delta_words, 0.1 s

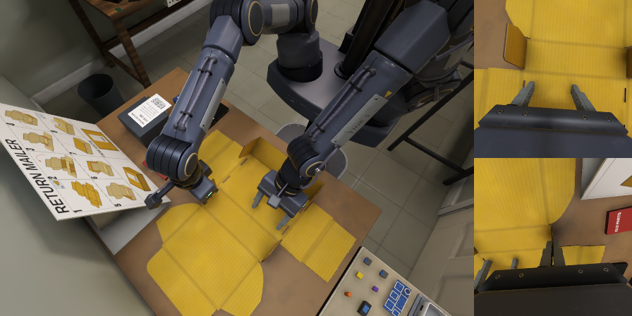R -100 579 209, 8 99 9, -73 0 68, 2. L 73 625 157, -29 90 -31, -73 0 68, 74. Base. Camera 643, -1 88 47, 100 2 0

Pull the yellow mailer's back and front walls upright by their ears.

R down 1 tipaway 0 close 2 L down 8 tipaway 0
